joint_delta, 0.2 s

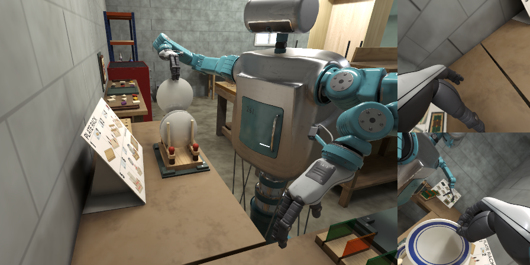R joints 126 101 -94 118 149 -73 -54, 328 -307 356, 12 45 -89, 22 86 46, 0, tips 16 43 123, 24 55 125, 7 56 125. L joints 39 101 -38 137 62 -53 53, 401 369 180, 0 0 -100, -100 0 0, 96, tips 15 12 123, 21 -106 124, 4 -106 125. Torso joints 286. Base. Camera 750 551 516, -49 -78 -39, -85 53 1

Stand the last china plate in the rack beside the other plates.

R500500501499499498503501t501515494i498493497m499493497 L500500499500500500500500 B500500500
